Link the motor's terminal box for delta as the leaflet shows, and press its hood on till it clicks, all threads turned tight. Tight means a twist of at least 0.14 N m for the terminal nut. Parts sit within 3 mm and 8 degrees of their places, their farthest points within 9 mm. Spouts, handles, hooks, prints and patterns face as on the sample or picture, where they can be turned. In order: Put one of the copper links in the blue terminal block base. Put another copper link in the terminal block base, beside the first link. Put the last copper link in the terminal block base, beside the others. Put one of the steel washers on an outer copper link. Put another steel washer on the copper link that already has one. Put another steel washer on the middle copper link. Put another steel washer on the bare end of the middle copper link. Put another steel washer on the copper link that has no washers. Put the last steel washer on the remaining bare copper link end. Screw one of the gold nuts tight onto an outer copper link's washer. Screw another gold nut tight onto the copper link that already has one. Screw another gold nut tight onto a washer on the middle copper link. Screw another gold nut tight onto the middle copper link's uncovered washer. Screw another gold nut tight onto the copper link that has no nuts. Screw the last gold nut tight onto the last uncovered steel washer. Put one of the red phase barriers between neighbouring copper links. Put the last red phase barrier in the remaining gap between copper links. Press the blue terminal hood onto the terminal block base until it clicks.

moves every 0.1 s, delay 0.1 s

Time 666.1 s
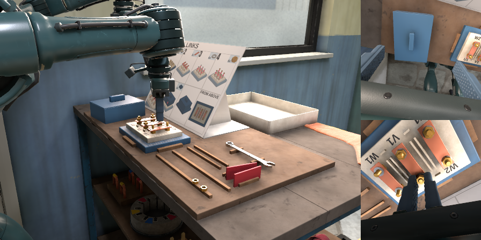C518 R484571472500600500504500600012e491504398 L452525526500600500553500415110e380492521

R500500500500555500500
R500500500500555499500
R500500500500556499500
R500500500500555500500
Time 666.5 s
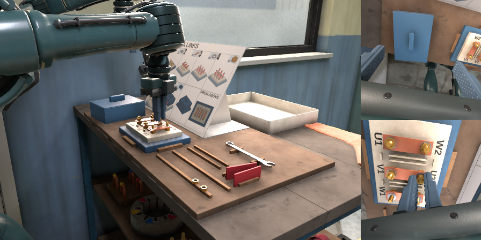C518 R484571472500600500575500566012e490503398 L452525526500600500553500415110e380492521

R500500500500555500500
R500500500500556499500
R501500500500555499500e498494502
R501500500500555500500
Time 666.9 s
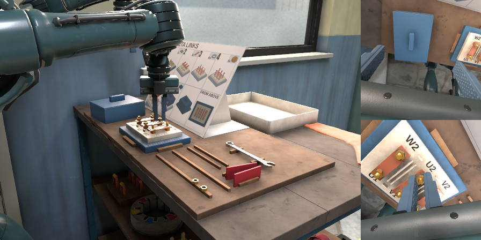C518 R484571472500600500600500492012e490502399 L452525526500600500553500415110e380492521

R501500500500556500500
R501500500500556499500
R501500500500555499500
R501500500500555500500
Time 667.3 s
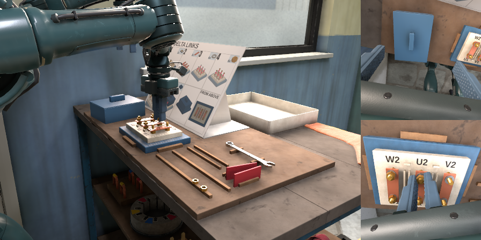C518 R484571472500600500564500423012e489500399 L452525526500600500553500415110e380492521

R501500500500556500500e497491502
R501500500500556500500
R501500500500556500500
R501500500499555500500
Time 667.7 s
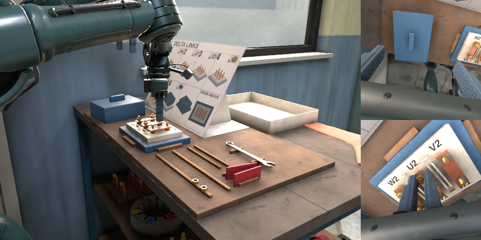C518 R484571472499600500488500401012e489497400 L452525526500600500553500415110e380492521

R501500500499555500500
R501500500500553500500
R501500500500544500500
R501500500500533500510
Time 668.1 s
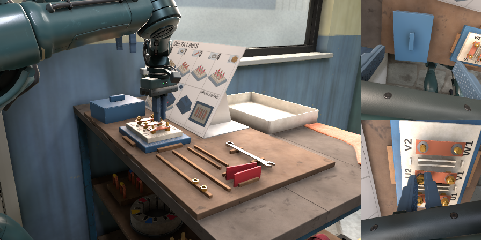C518 R484571472499600500422499437012e488494400 L452525526500600500553500415110e380492521

R501500500500518500507
hold
hold
R499500500500498500500
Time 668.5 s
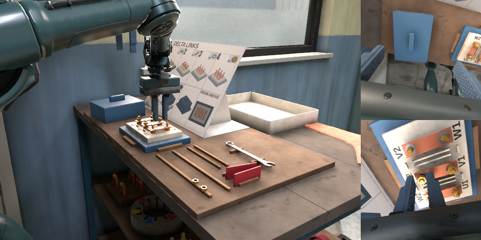C518 R484571472499600500410499456019e487494400 L452525526500600500553500415110e380492521

R499500500500489500500
R500500500500477500500
R500500500500462500500
R500500500500450500500
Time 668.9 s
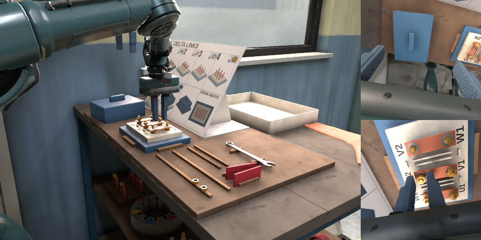C518 R484571472499600500422499437019e488495400 L452525526500600500553500415110e380492521

R500500500500445500500
R500501500500444500500
R500500500500444500500
R500500500500444500500
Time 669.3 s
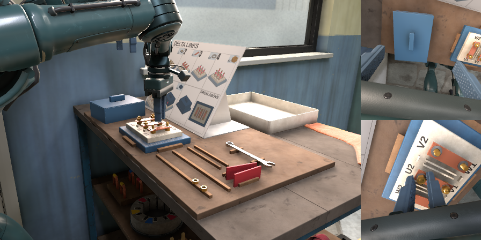C518 R484571472499600500489500401019e489498400 L452525526500600500553500415110e380492521

R500500500500444500500
R500500500500445500500
R500500500500445500500
R500501500500444500500
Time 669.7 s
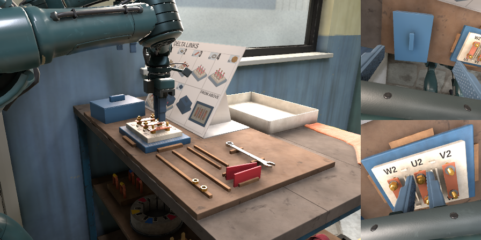C518 R484571472499600499564500423019e489500399 L452525526500600500553500415110e380492521

R500501500500444500500
R500500500500444500500
R500500500500444500500
R500500500500445500500
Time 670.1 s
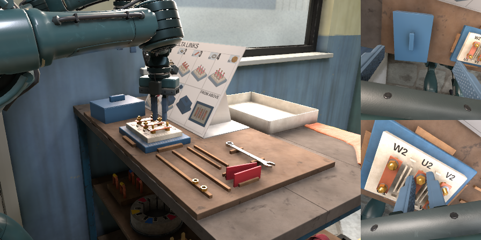C518 R484571472500600499600500493019e490502399 L452525526500600500553500415110e380492521

R500500500500444500500
R500500500500445500500
R500500500500445501500e501501498
R500500500500445501500
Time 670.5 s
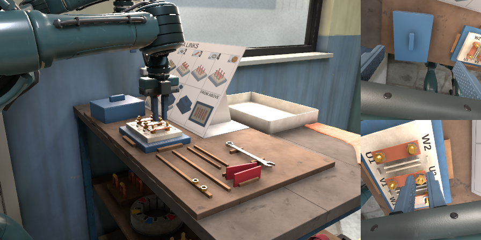C518 R484571472501600500580500560019e490504398 L452525526500600500553500415110e380492521

R500500500500444500500
R499500500500444500500
R499500500500444500500
R500500500500445500500
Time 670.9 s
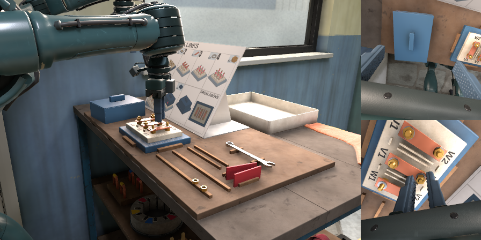C518 R484571472500600500502500600019e491505398 L452525526500600500553500415110e380492521

R500500500500445500500
R500500500500447500500
R500500500500456500500
R500500500500467500500
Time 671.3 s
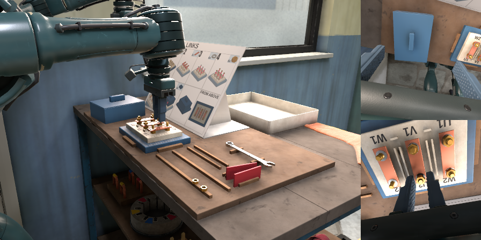C518 R484571472500600501432499573019e491506398 L452525526500600500553500415110e380492521

R500500500500482500500
hold
hold
R500500500500500500490
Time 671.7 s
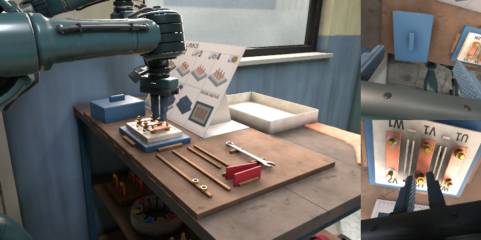C518 R484571472500600501417499556019e491506398 L452525526500600500553500415110e380492521

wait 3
R500500500500500500496
hold
hold
R500500500500512500500
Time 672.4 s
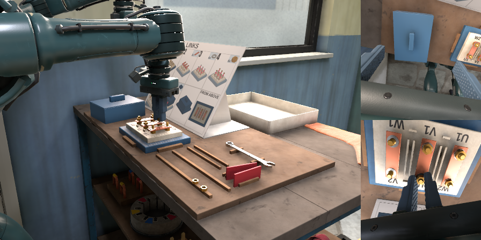C518 R484571472500600501417500556012e491506398 L452525526500600500553500415110e380492521

R500500500500525500500
R500500500500539500500
R500500500500548500500
R500500500500554500500e499494500
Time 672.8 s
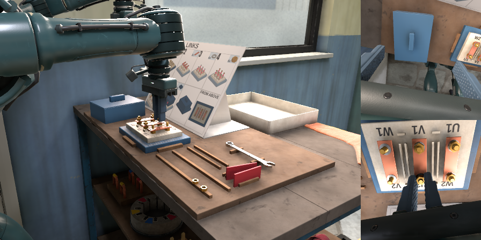C518 R484571472500600501447500585012e491506398 L452525526500600500553500415110e380492521

R500500500500555500500
R500500500500555500500
R500500500500556500500
R500500500500556500500
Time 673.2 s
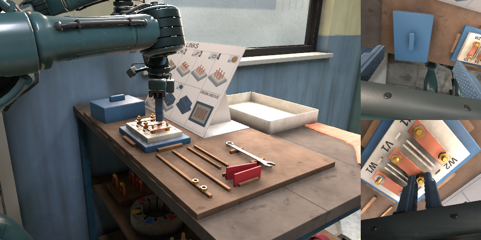C518 R484571472500600500523500597012e491504398 L452525526500600500553500415110e380492521

R500500500500555500500
R501500500500556500500
R501500500500555500500
R501500500500555500500
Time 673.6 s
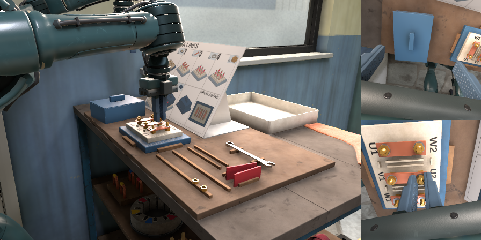C518 R484571472500600500586500550012e490503399 L452525526500600500553500415110e380492521

R500500500500555500500
R500500500500556500500
R500500500501555500500e499493501
R500500500501555500500
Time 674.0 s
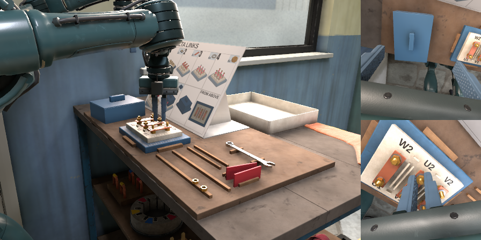C518 R484571472500600500596500473012e490501399 L452525526500600500553500415110e380492521

R500500500500556500500
R500500500500555500500
R500500500500556500500
R500500500500556500500
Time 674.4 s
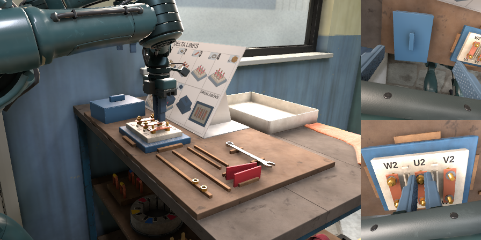C518 R484571472500600500547500412012e489499399 L452525526500600500553500415110e380492521

R500500500500555500500
R500500500500556500500
R500500500500555500500
R501500500500555500500
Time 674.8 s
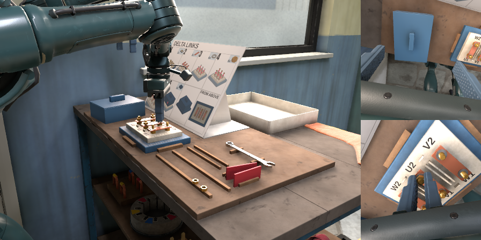C518 R484571472500600500479500402012e489498400 L452525526500600500553500415110e380492521

R501500500500554500500
R501500500500544500500e497492502
R501500500500532499510
R501500500500518499507
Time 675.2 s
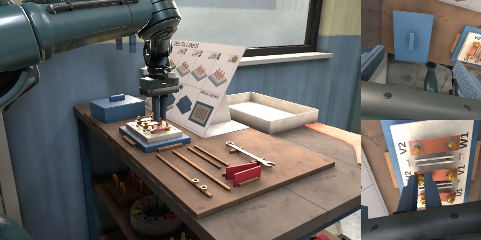C518 R484571472499600500415499447013e487494400 L452525526500600500553500415110e380492521

hold
hold
R500500500500498500500
R500500500500489500500
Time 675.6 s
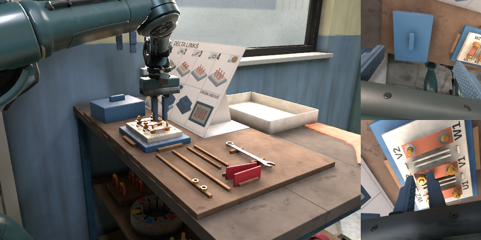C518 R484571472500600500410500456019e487494400 L452525526500600500553500415110e380492521

R500500500500476500500
R500500500500462500500
R499500500500451500500
R500500500500446500500
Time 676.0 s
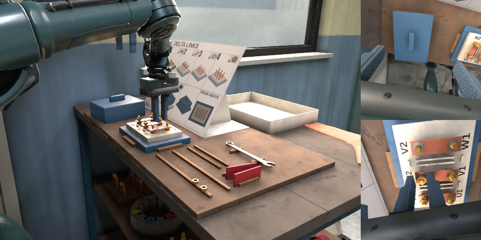C518 R484571472500600500435500424019e488496400 L452525526500600500553500415110e380492521

R500500500500445500500
R500500500500445500500
R499501500500445500500
R500501500500444500500
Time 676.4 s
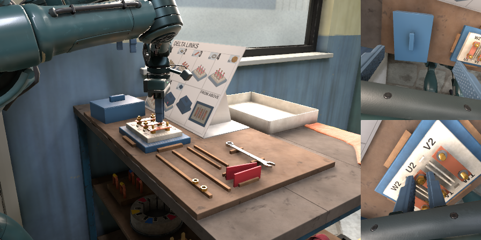C518 R484571472500600500499500400019e489498399 L452525526500600500553500415110e380492521

R500500500500445500500
R500500500500445500500
R500500500500444500500
R500500500500445500500
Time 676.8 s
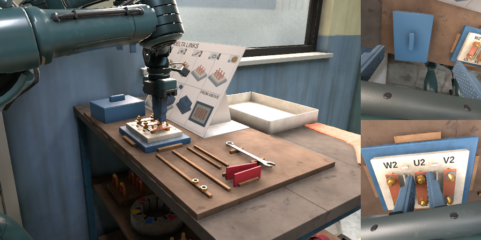C518 R484571472500600500579500439019e490501399 L452525526500600500553500415110e380492521

R500500500500445500500
R500500500500444500500
R500500500500444500500
R500500501500445500500
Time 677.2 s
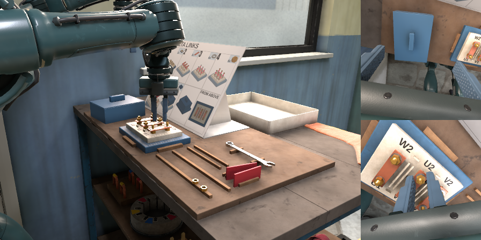C518 R484571472500600500599500514019e490503398 L452525526500600500553500415110e380492521

R500500500500445500500
R500500500500444500500
R500500500500445500500
R500500500500444500500
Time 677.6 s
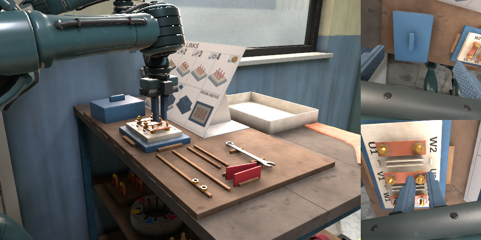C518 R484571472500600500559500581019e491505398 L452525526500600500553500415110e380492521

R500500500500444500500
R500500500500445500500e500498499
R500500500500445500500
R500500500500444500500
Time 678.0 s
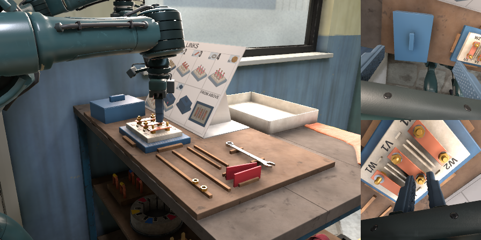C518 R484571472500600500482500598019e491505398 L452525526500600500553500415110e380492521

R499500500500446500500
R500500500500455500500
R500500500500468500500
R500501500500483500500
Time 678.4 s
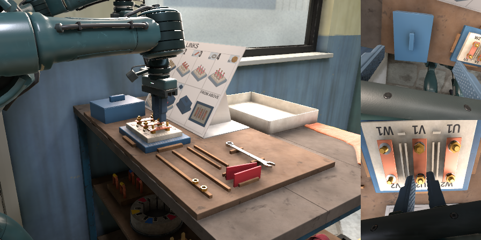C518 R484571472500600501426499568019e491506398 L452525526500600500553500415110e380492521

hold
R500500500
R500500500500500500489
hold
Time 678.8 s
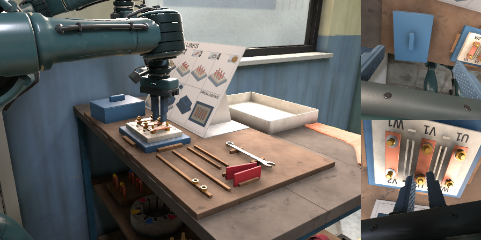C518 R484571472500600501417499556018e491506398 L452525526500600500553500415110e380492521

R500500500
hold
hold
R500500500500500500495
hold
R500500500500500500504
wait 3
R500500500500511500500
R500500500500524500500
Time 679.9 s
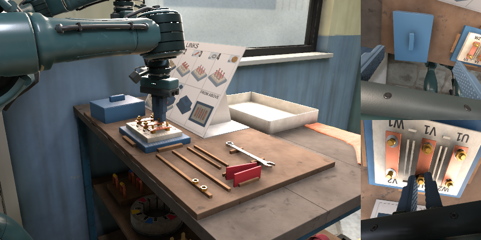C518 R484571472500600501418499557013e491506398 L452525526500600500553500415110e380492521

R500500500500539500500
R500500500500549500500
R500500500500554500500
R500500500500555500500
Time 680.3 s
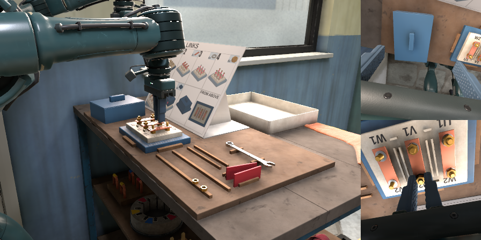C518 R484571472500600501464499593013e491505398 L452525526500600500553500415110e380492521

R500500500500556500500
R500500500500556500500
R500500500500556500500
R500500500500555500500e499495500
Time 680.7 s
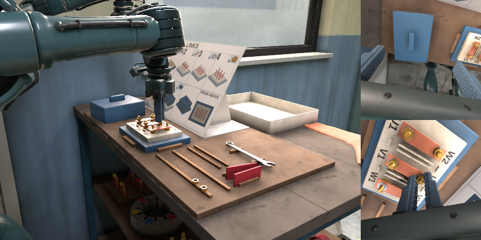C518 R484571472500600500534500594013e491505398 L452525526500600500553500415110e380492521

R500500500500556501500
R500500500500556500500
R500500500500555500500
R500500500500556500500
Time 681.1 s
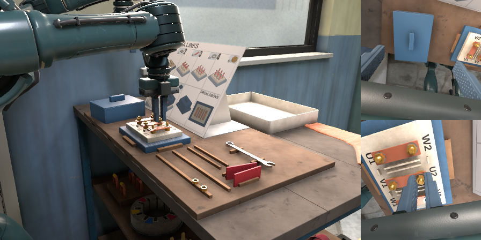C518 R484571472500600500595500532013e490503398 L452525526500600500553500415110e380492521

R500500500500556500500
R500500500500556500500
R500500500500555500500e498493501
R501500500500555500500
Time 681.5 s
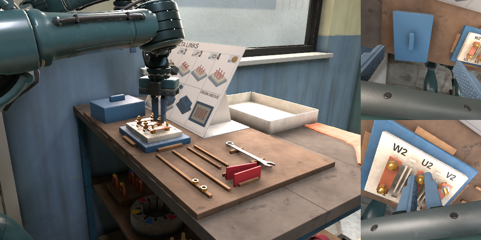C518 R484571472500600500593500463013e490502399 L452525526500600500553500415110e380492521

R501500500500555500500
R501500500500556500500
R501500500500556500500
R501500500500556500500
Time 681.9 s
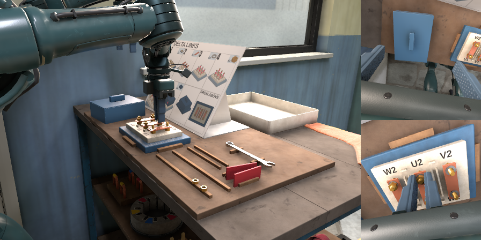C518 R484572472500600500528500404013e489499399 L452525526500600500553500415110e380492521

R501500500500556500500
R501500500500556500500
R501500500500555500500
R501500500500553500500
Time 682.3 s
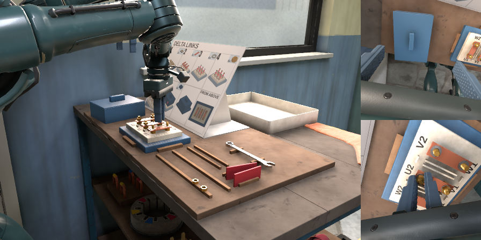C518 R484572472499600500450500413013e489497400 L452525526500600500553500415110e380492521

R501500500500545500500
R501499500500532500510
R501499500500518500507
hold
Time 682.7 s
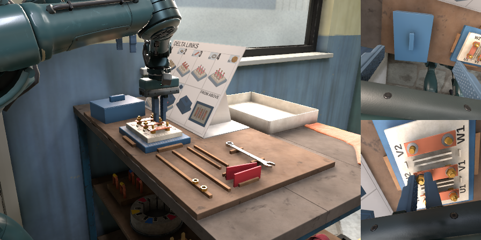C518 R484572472499600500413500451015e488496400 L452525526500600500553500415110e380492521

hold
R499501500500498500500
R499501500500488500500
R500500500500476500500
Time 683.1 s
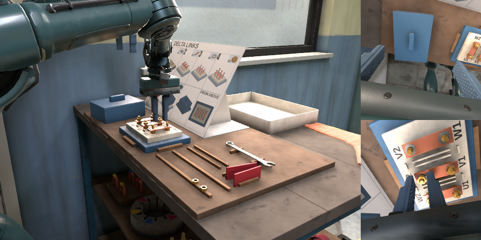C518 R484572472499600501411500454020e488496400 L452525526500600500553500415110e380492521

R500500500500462500500
R500500500500451500500
R500500500500446499500
R500500500500445499500e501502499
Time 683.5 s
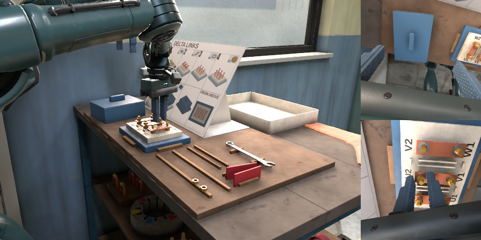C518 R484572472499600500443500418020e489497400 L452525526500600500553500415110e380492521

R500500500500445500500
R500500500500444500500
R500501500500444500500
R500500500500444500500
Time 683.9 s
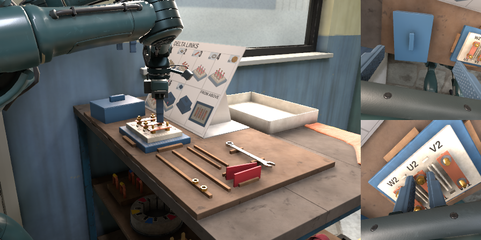C518 R484571472500600500529501404020e490500399 L452525526500600500553500415110e380492521

R500500500500444500500
R500500500500445500500
R500500500500445500500
R500500500500445500500
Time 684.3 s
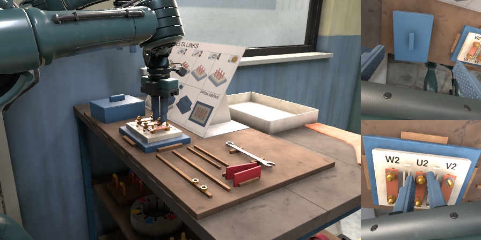C518 R484572472499600500589501455020e490502399 L452525526500600500553500415110e380492521

R500500500500444500500
R500500500500445500500
R500500500501445500500
R500500500500444500500
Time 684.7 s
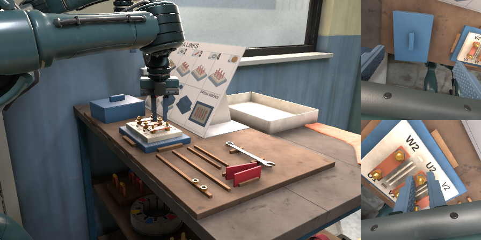C518 R484571472500600500594500533020e491504398 L452525526500600500553500415110e380492521

R500500500500445500500
R499500501500445500500
R499501500500444500500
R500500500500444500500
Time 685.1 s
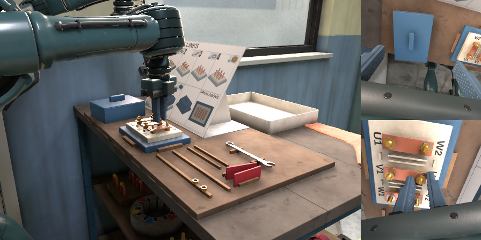C518 R484571472500600500542500591020e491505398 L452525526500600500553500415110e380492521

R500500500500444500500e500499499
R500500500500444500500
R500500500500444500500
R500500500500447500500
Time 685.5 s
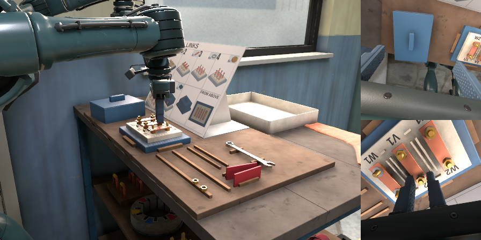C518 R484572472500600500463500593020e491506398 L452525526500600500553500415110e380492521

R500500500500456500500
R500500500500468500500
R500500500500483500500
R500500500500494500500
